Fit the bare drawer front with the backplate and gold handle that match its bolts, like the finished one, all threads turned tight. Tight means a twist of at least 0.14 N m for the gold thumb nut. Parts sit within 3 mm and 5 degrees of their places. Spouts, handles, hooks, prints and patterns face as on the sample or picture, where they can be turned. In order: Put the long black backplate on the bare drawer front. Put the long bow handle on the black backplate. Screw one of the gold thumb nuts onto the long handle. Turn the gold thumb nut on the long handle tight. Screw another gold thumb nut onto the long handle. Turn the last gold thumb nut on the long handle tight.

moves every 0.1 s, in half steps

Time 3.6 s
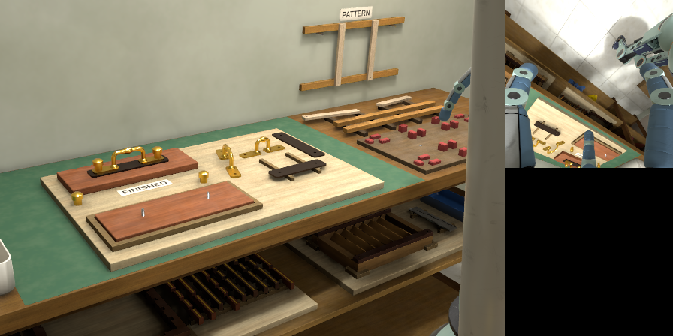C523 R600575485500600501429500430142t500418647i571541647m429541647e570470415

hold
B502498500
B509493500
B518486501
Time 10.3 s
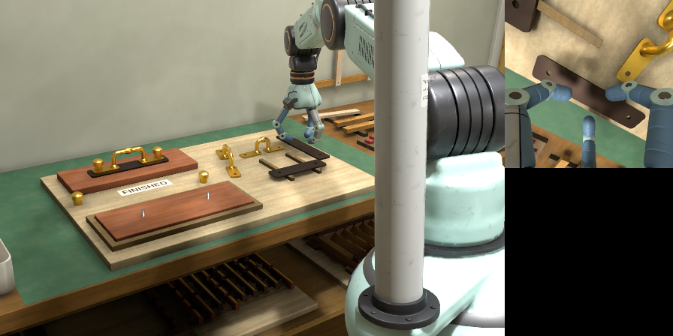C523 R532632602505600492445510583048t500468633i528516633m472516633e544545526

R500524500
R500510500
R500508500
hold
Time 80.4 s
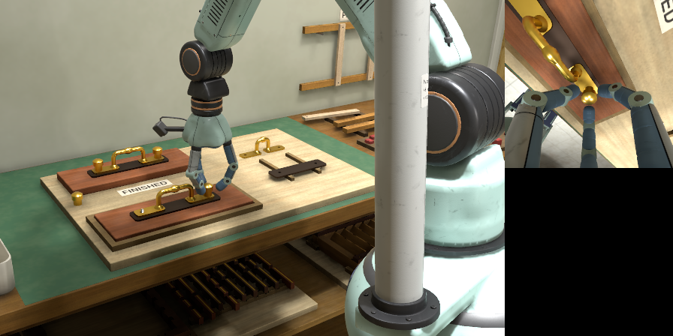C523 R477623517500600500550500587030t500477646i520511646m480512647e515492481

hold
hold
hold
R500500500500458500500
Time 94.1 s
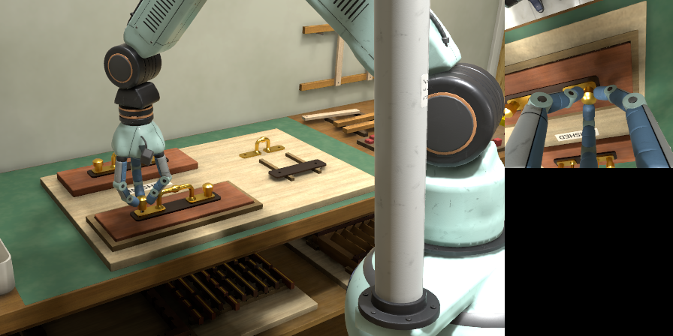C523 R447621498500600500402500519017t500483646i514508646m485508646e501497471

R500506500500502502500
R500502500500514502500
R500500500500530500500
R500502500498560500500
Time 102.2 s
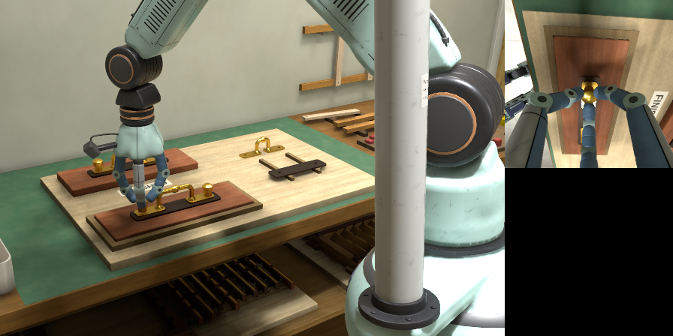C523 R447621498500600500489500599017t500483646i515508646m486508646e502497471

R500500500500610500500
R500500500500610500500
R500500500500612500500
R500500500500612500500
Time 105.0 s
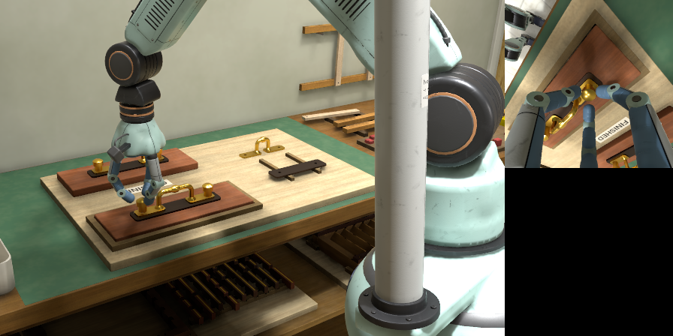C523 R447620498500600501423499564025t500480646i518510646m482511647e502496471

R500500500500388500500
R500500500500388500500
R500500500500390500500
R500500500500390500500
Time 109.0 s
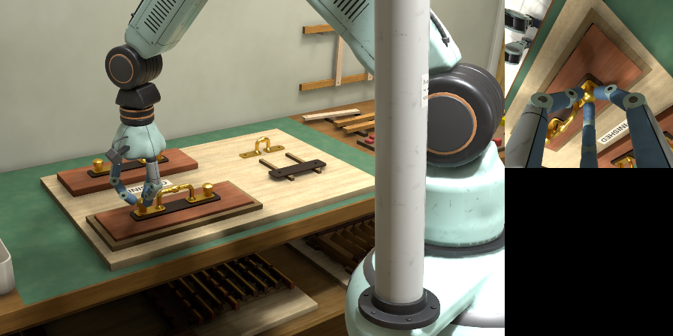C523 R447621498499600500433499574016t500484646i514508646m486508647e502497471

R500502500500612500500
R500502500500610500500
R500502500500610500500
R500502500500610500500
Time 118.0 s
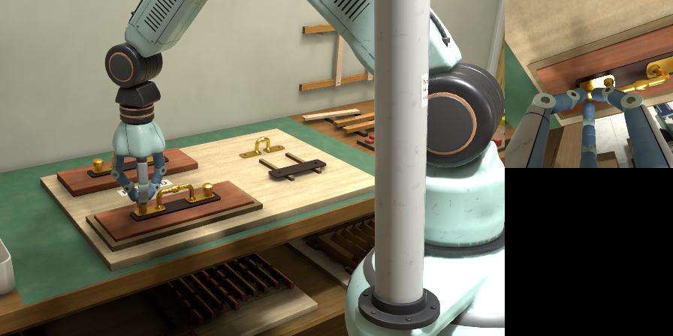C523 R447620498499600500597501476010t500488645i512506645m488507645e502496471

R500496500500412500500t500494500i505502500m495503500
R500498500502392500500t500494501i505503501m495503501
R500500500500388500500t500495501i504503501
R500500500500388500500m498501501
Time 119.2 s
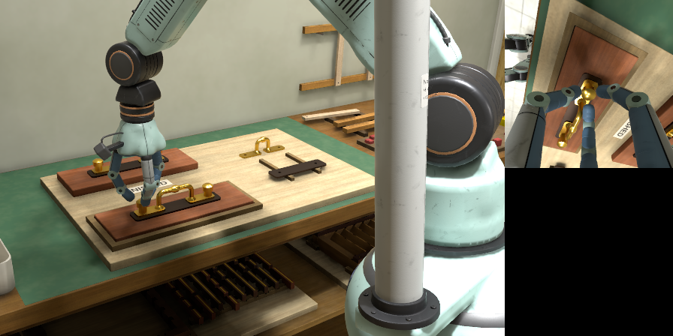C523 R447620498499600500445499584024t500480647i518510647m483510646e502496471

R500500500500388498500
R500500500500388500500
R500500500500390500500
R500500500500390500500
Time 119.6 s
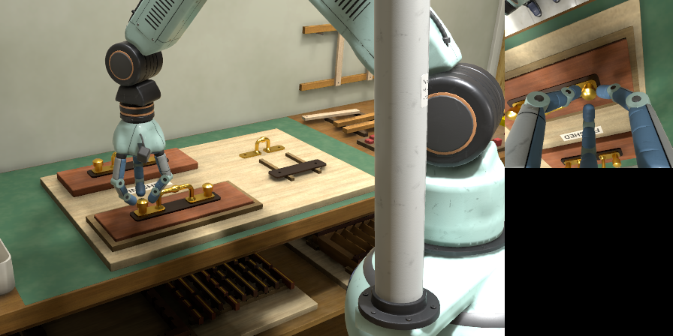C523 R447620498499600500404499527024t500480647i518510647m483510646e502496471

R500500500500388500500
R500500500500388500500
R500500500500388500500
R500500500500390500500
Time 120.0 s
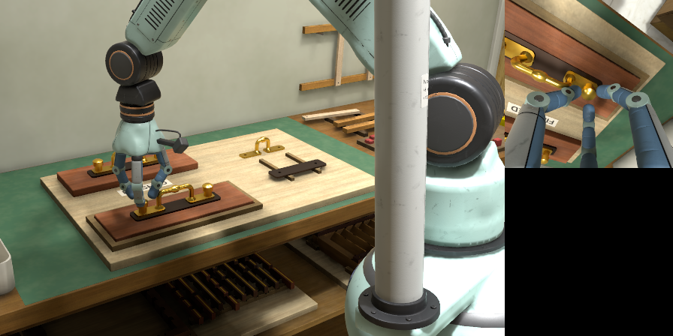C523 R447620498499600500422499438024t500480647i518510647m483510646e502496471

R500500500500390500500
R500500500500390500500
R500500500500388500500
R500500500502388500500
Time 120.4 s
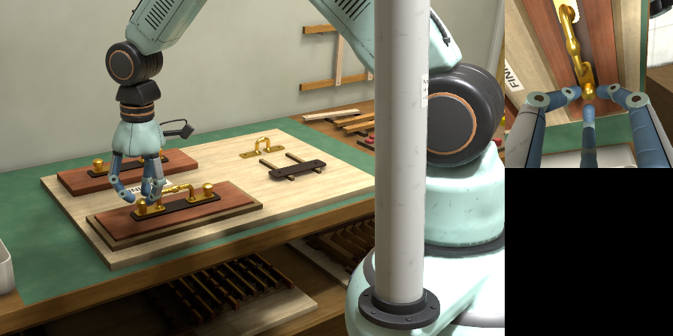C523 R447620498499600500483500402024t500480647i518510647m483510646e502496471

R500500500502390500500
R500500500500388500500
R500502500500394500500
R500504500500426500500
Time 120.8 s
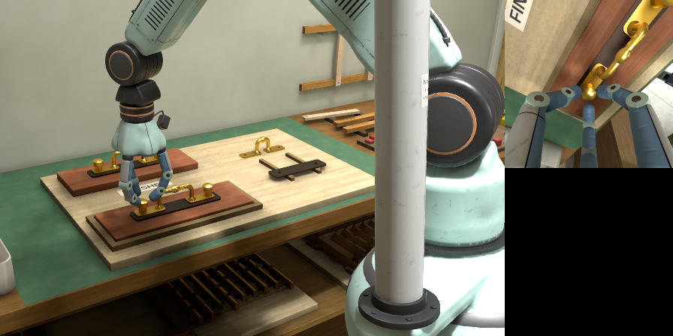C523 R447620498499600500568501426024t500480647i518510647m483510646e502496471

R500504500500460500500
R500504500500482500500
R500502500
hold
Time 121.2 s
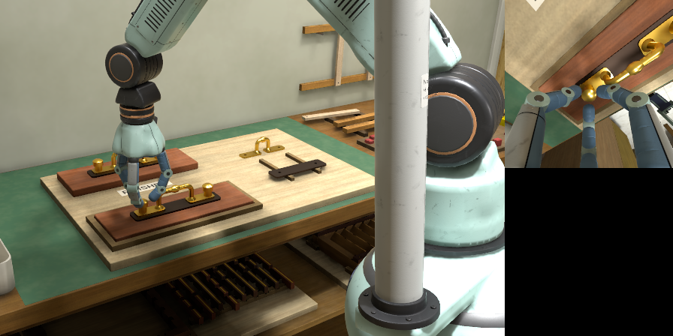C523 R447621498499600500581501441024t500480647i518510647m483510646e502496471

hold
R500502500500514500500t500505500i495497500m503498501
R500506500500530500500
R500504500500562500500t500505500i495497500m504498500
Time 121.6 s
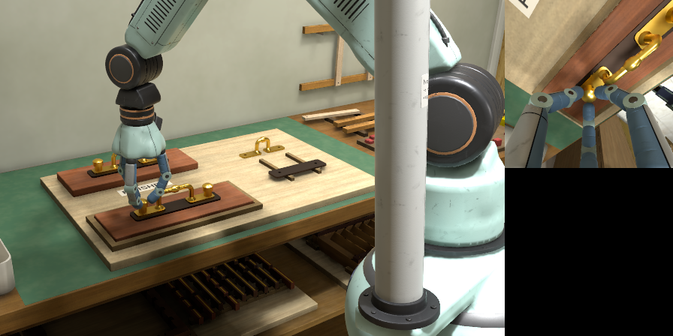C523 R447621498499600500570501428018t500483647i515509647m485509647e502497471

R500502500500594500500t500501500i499499500m505497500
R500502500500608500500t500503498i495497497m504497497
R500502500500612500500t500506497i491495495m507495496
R500502500500610500500
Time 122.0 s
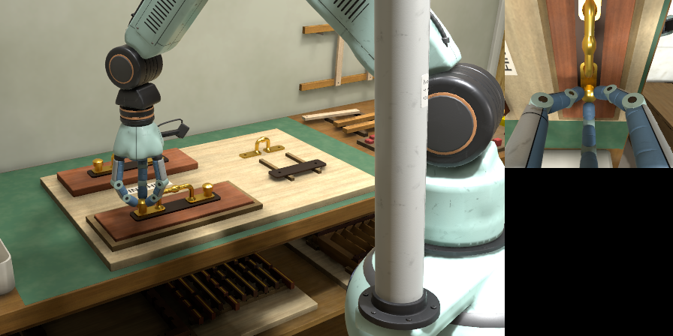C523 R447621498499600501497500400015t500484646i514507647m486508646e502497471

R500500500500610500500i492497496m506496497
R500500500500610500500
R500502500500610500500i493497497
R500502500500610500500
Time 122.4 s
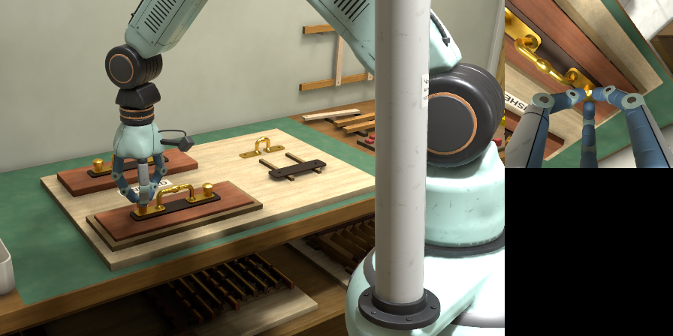C523 R447621498499600501425500434012t500486645i512507645m487507646e502497471

R500502500498610500500t500503499
R500504500498612500500
R500504500500612500500i496499498
R500504500500610500500
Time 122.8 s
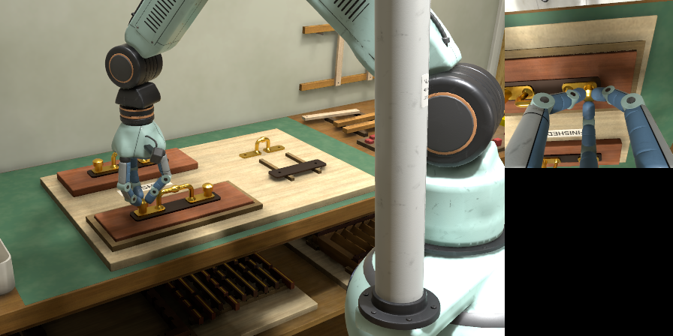C523 R447621498499600500401499511011t500487645i511506645m488507646e502497471

R500504500500610500500
R500502500500612500500
R500502500500612500500
R500504500500610500500
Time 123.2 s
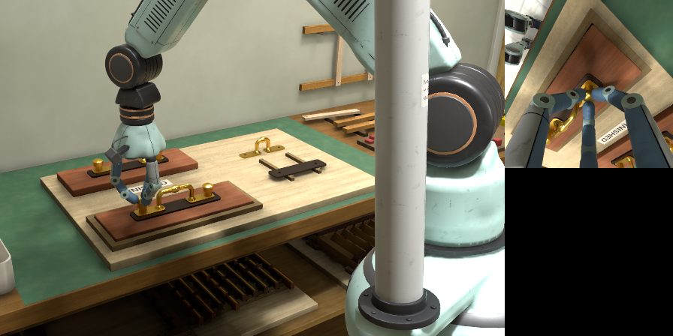C523 R447621498499600500442499581011t500487645i511506645m488507646e502497471

R500504500500610500500i496499499
R500502500500610500500
R500502500500612500500
R500504500500612500500
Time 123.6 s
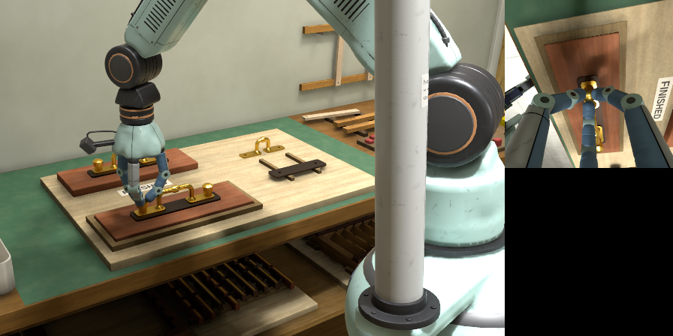C523 R447621498500600500509500600010t500487645i511506645m488507646e502497471

R500504500500612500500
R500504500500612500500
R500504500500610500500m504497498
R500502500500610500500
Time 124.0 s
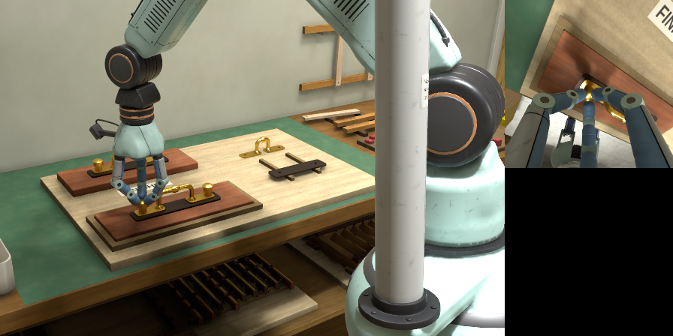C523 R447621498500600500586500551010t500487645i511506645m488507646e502497471

R500502500500610500500
R500504500500610500500
R500504500500604500500
R500502500500566500500
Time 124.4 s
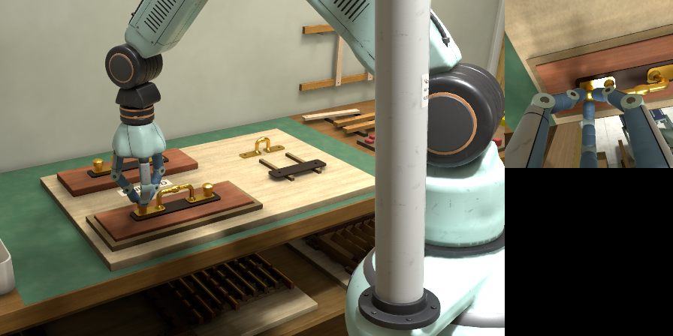C523 R447621498499600500597500477010t500487645i511506645m488506645e502497471

R500502500500524500500
hold
hold
R500498500t500502499i497499499m503498498
R500492500500492500500t500501500i499500500m501499500
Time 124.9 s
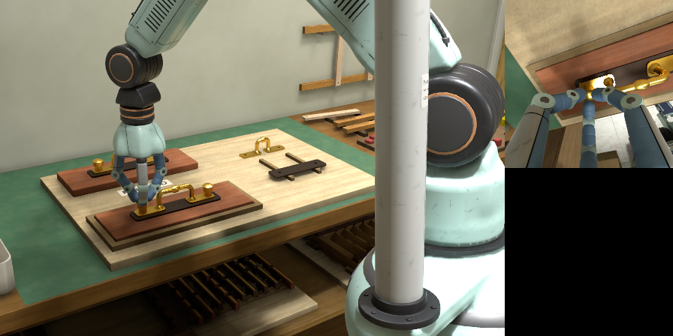C523 R447621498500600500596500473010t500487645i511506646m488506645e502497471

R498492500500452500500t500499500i501501500m499501500
R498496500500412500500t500495500i504502500m496503500
R500500500500392500500t500493501i506503501m494504501
R500500500500388500500t500494501i506503501
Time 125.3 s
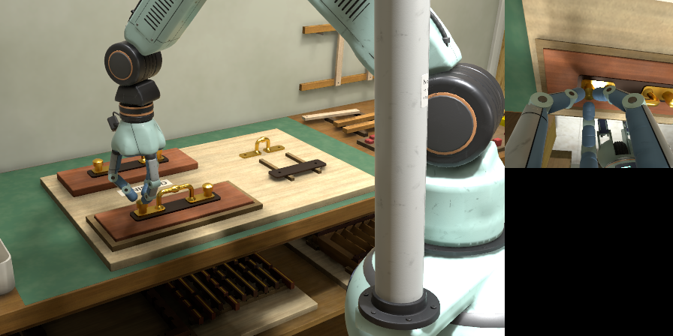C523 R447620498500600500596500527015t500484645i513508646m486508645e502496471

R500500500500390500500t500496501m496502501
R500500500500390500500
R500500500500388500500
R500500500500388500500t500499500
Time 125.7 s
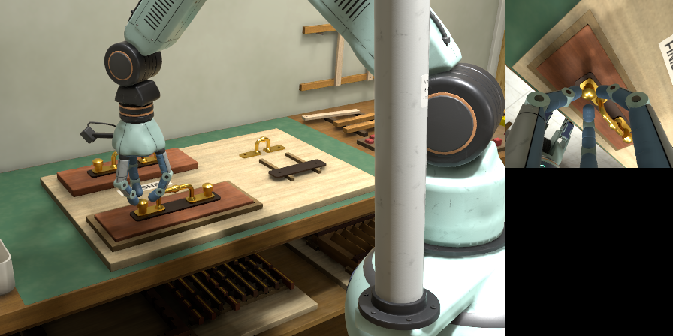C523 R447620498500600501545500589024t500480646i517510646m483510646e502496471

R500500500498390500500
R500500500498390500500
R500500500500388500500
R500500500500388500500
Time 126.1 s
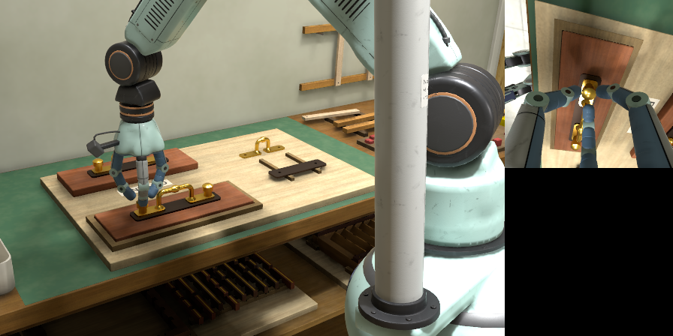C523 R447620498499600500464500593024t500479646i517510646m482510646e502496471

R500500500500390500500
R500500500500390500500
R500500500500390500500
R500500500500390500500
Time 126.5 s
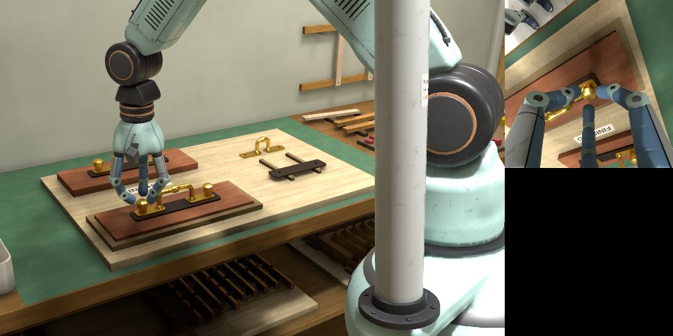C523 R447620498499600500411499546024t500479646i517510646m482510646e502496471

R500500500500390500500
R500500500500390500500
R500500500500390500500
R500500500500388500500
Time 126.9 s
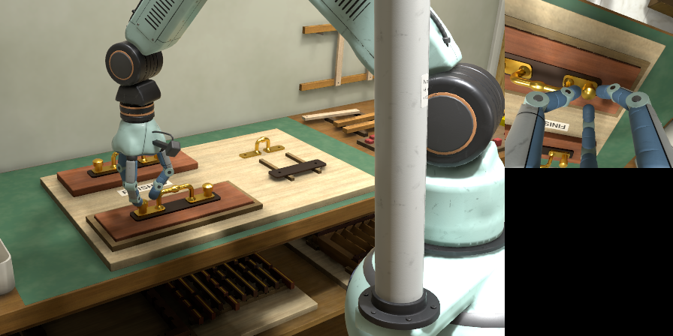C523 R447620498499600500410499456024t500479646i517510646m482510646e502496471

R500500500500388500500
R500500500500390500500
R500500500500388500500
R500500500502390500500
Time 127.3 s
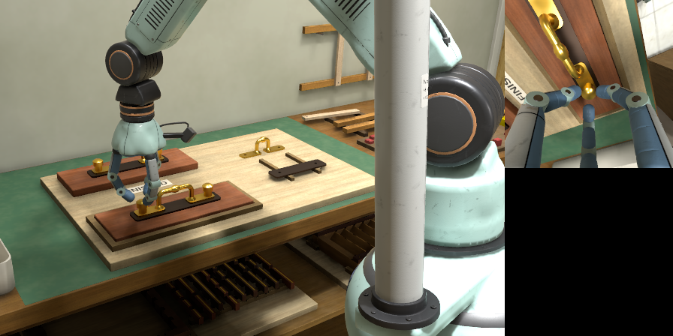C523 R447620498499600500472499404024t500479646i517510646m482510646e502496471

R500500500502390500500
R500500500500390500500
R500500500500388500500
R500502500500396500500
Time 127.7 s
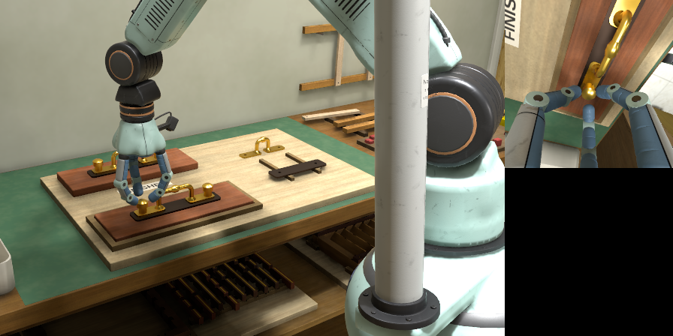C523 R447620498499600500543500410024t500479646i517510646m482510646e502496471

R500504500500426500500
R500506500500458500500
R500504500500482500500
hold
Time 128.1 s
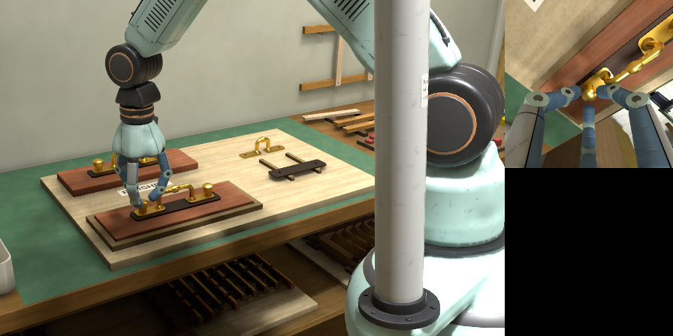C523 R447621498499600500580501440024t500479646i517510646m482510646e502496471

hold
R500502500500514500500t500504500i496498500m504498500
R500504500500530500500
R500504500500560500500t500504500i496498500
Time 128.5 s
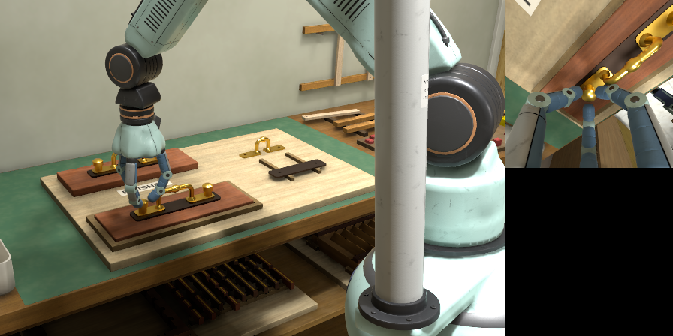C523 R447621498499600500574501432019t500482646i515509647m485509646e502497471

R500502500500588500500t500504500i496498500m504498500
R500500500500600500500t500504500i499500500m504498500
R500500500500604500500t500502500i500501500m499500500
R500502500500604500500t500502499i495498498m504497498
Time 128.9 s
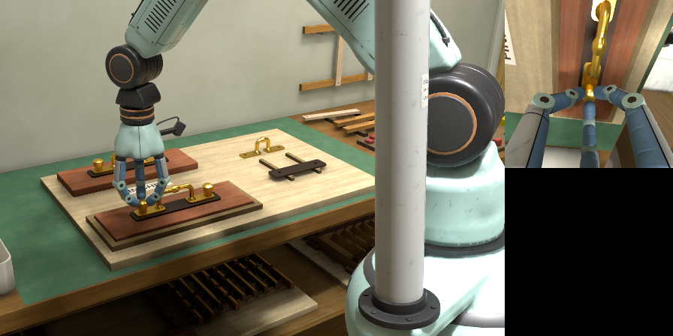C523 R447621498499600500511500401015t500485647i515508647m487508647e502497471

R500502500500602500500t500504498i491496496m506496496
R500502500500604500500
R500502500500602500500t500505498m507496497
R500502500500604500500i493497497m505496498
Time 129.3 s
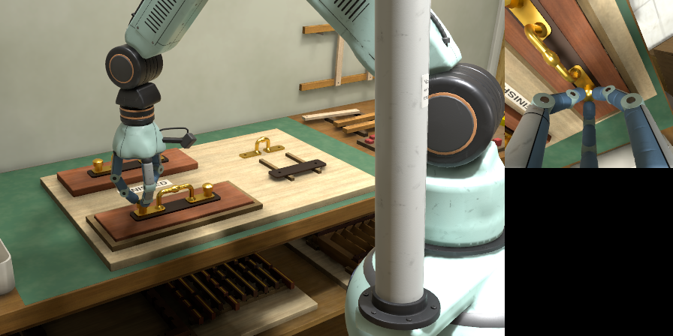C523 R447621498499600501439500421011t500486646i512506646m489507645e502497471

R500502500500604500500
R500502500500604500500
R500502500500602500500
R500502500498604500500
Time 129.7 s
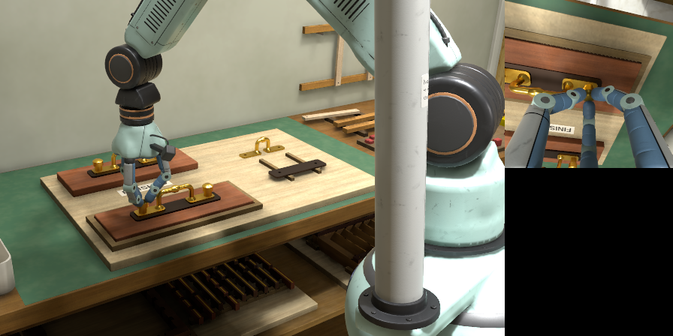C523 R447621498499600501401500486010t500487646i511506646m489507646e502497471

R500502500498604500500
R500502500500604500500
R500502500500604500500
R500502500500604500500
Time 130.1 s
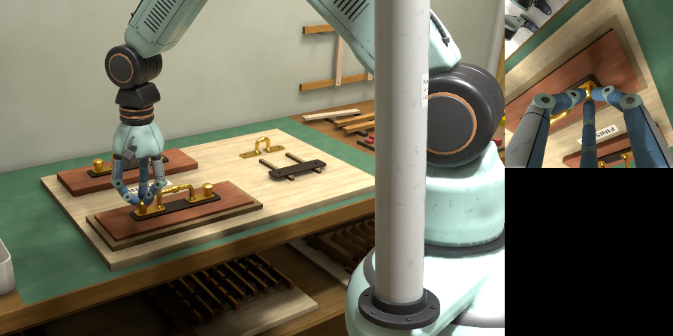C523 R447621498499600500419499559009t500487646i511506646m489507646e502497471

R500504500500604500500
R500504500500602500500t500502499i494499498
R502502500500604500500i494500498m504495497
R502502500500604500500i494501498m504493497
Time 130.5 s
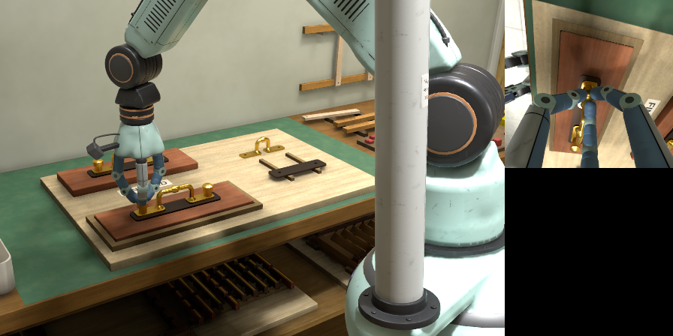C523 R447621498499600500484500599009t500488645i512504646m490509646e502497471

R500504500500604500500i494499497m504495497
R500504498500604500500t500502499
R500504498500598500500
R500504498500560500500i493499497m504494497
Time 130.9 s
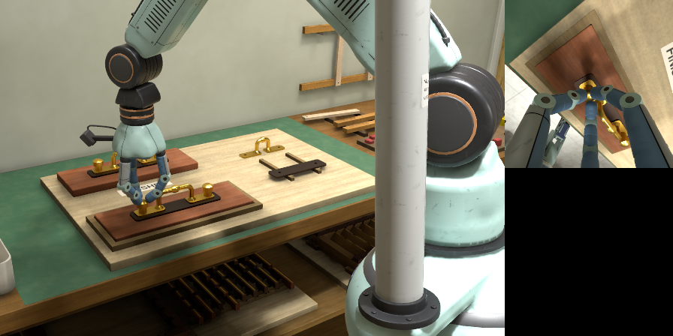C523 R447621498499600500556500583009t500489645i512504645m490510646e502497471

Rt500502499i492498497m505493497
Rt500503499i490498496m506492496
Rt500504498i489497495m507491495
R500502500m508492495
R500498498t500500499i494500497m504494497
R500492498500498500500t500493501i502505499m496499499
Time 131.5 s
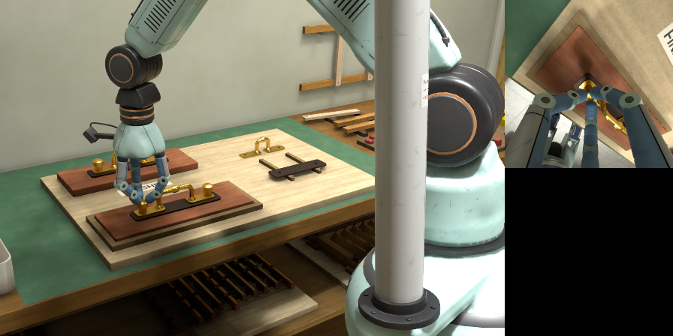C523 R447621498499600501564500577009t500489645i512503646m490510646e502497471

R500492500500480500500t500488502i507508501m490502501
R500498500500464500500i509507501m490503501
R500512500500464500500i508505502
R500520500500472500500i504502501
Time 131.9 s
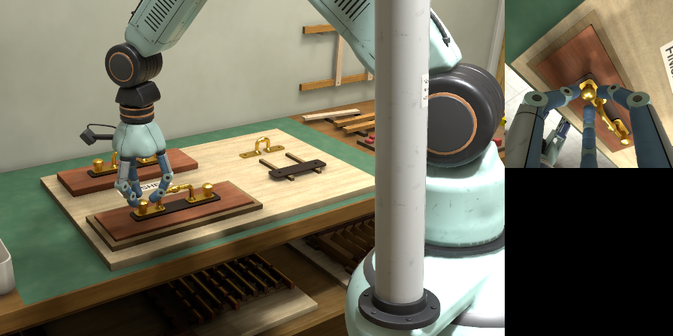C523 R447621498499600501547500588028t500477646i519511646m481511646e502497471

R500516500498484500500
hold
R500500500500500500500
hold
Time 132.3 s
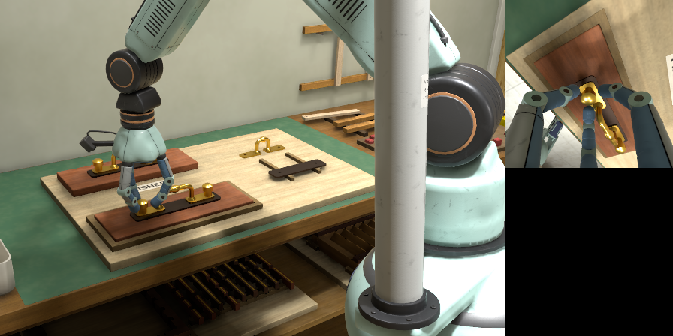C523 R447623498499600500541500591030t500477646i520511647m480511646e501498471

hold
Rt500505500i496498500m504498500
hold
Ri495498500m504498500
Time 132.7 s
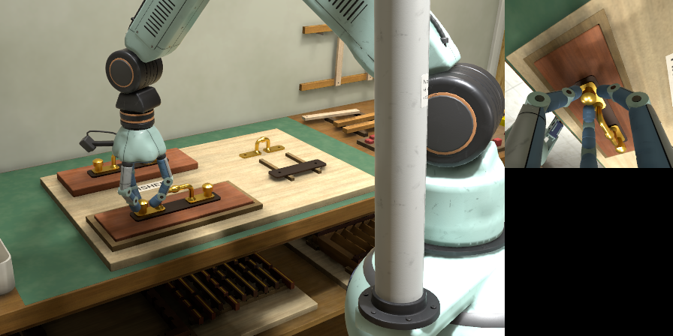C523 R447623498499600500541500591023t500481647i517510647m483510646e501498471

Rt500505500i495497500m504498500
Rt500502500m504498500
Rt500504498i495497497m505497498
Rt500512494i485491491m515491491
Rt500520489i476486483m524486483
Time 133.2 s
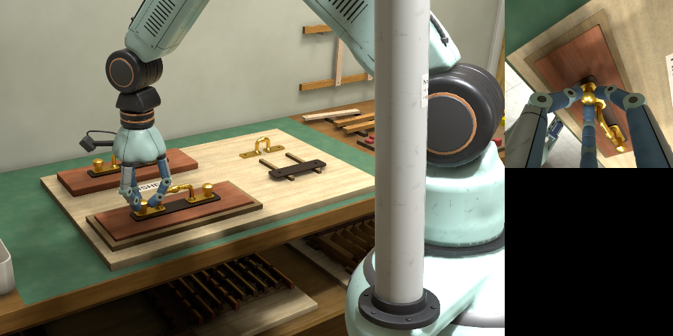C523 R447623498499600500541500591018t500483646i514508646m485508646e501498471

R500500500500504500500t500521488i474485482m525485482
R500498500500524500500
R500498500500544500500
R500498500500552500500
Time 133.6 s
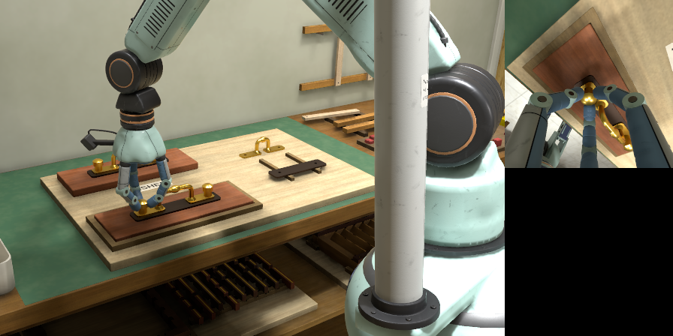C523 R447623498499600500556500583016t500484646i514507646m487509646e501498471

R500498500500550500500i474488482
R500498500500544500500
R500498502500540500500
R500498502500536500500i472489482m521483483
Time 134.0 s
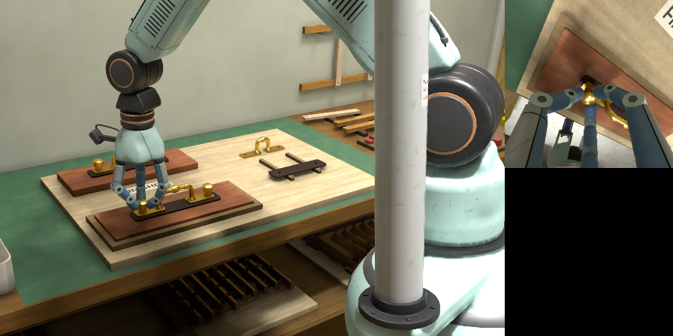C523 R447623498499600500578501562016t500484646i515506646m488510645e501498471

R498498500500532500500
R498498500500528500500
R500498500500524500500i472490482m520481484
R500498502502520500500
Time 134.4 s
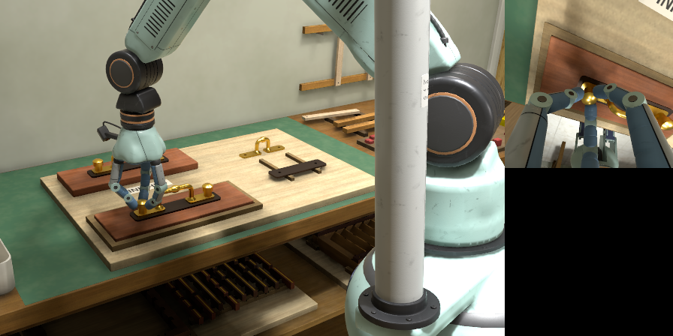C523 R447623498499600500591501541016t500484646i516506646m488510645e501498471

R500498502500518500500
R500498502500516500500i471491482m519480484
R500498502500514500500
hold
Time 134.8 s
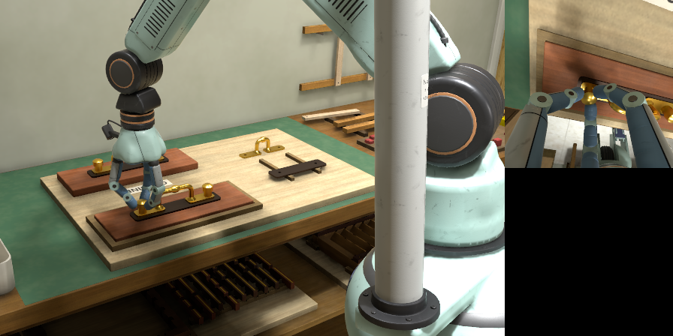C523 R447623498499600500595501531016t500484646i515506646m488510645e501498471

Rm519479484
Rt501520489i470492482
hold
R498498502500504500500
R500498500500514500500t501520489i470492481m518478483
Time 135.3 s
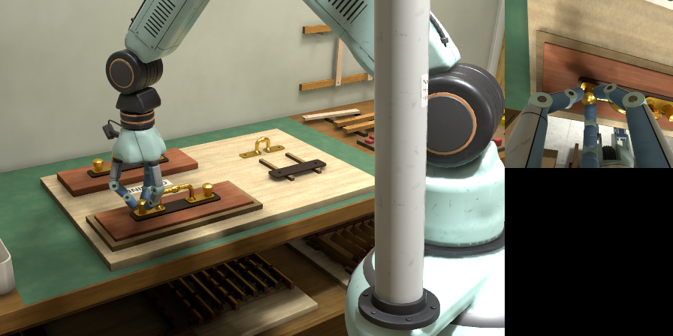C523 R447623498499600500596501529016t500484646i515506646m488510645e501498471

R500498500500522500500
R500498502500524500500
R500498502500524500500
R500498502500522500500t501520489i470493481m518477483
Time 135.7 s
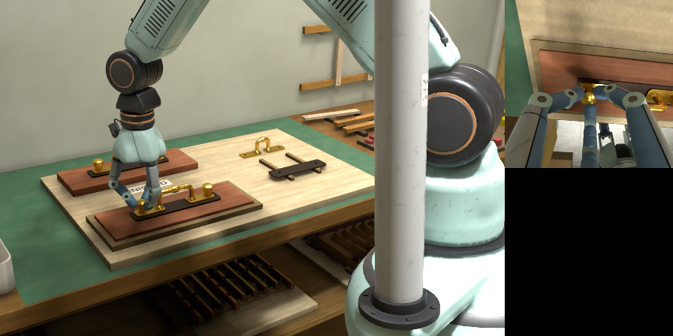C523 R447623498499600500599501514016t500484646i515506646m488510645e501498471

R500498502500520500500
R500498500500518500500
R500498500500514500500
R500498502500510500500t501520489i469494481m517476483
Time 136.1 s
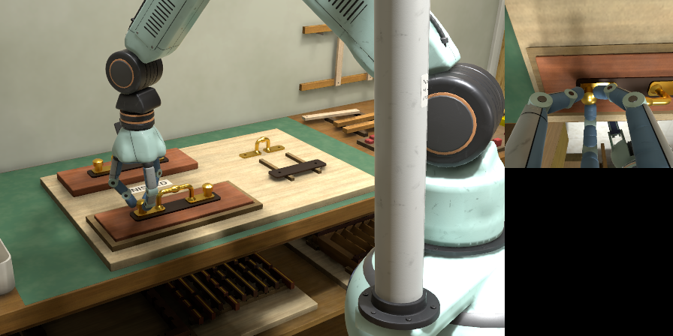C523 R447623498499600500600501502016t500484646i515506646m488510645e501498471

hold
hold
Rt501515492i476492486m516483487
Rt500505498i491499497m505493497
Rt500499500i501501500m499500500
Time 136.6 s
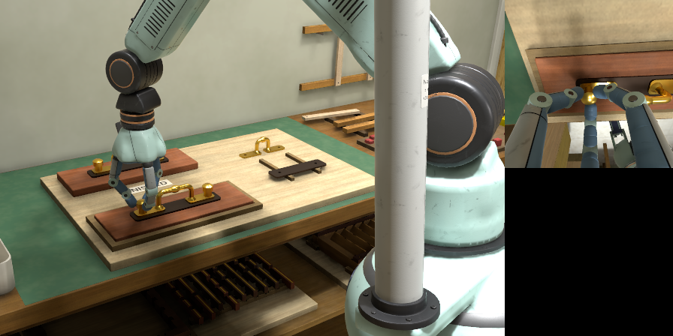C523 R447623498499600500600501500017t500483646i516506646m488510646e501498471

Rt500497500i502502500m497501500
Rt500496500i503503500m496501500
hold
hold
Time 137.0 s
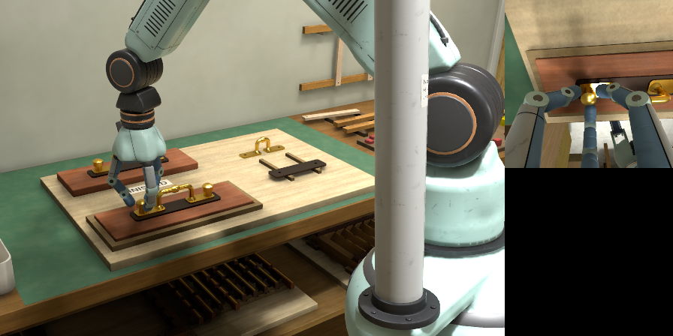C523 R447623498499600500600501499024t500479646i518508646m484512646e501498471

Ri502501500m498500500
Rt500499500i501502500m498500500
Rt500498500i501502500m497500500
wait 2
Ri500501500
R500500500500492500500
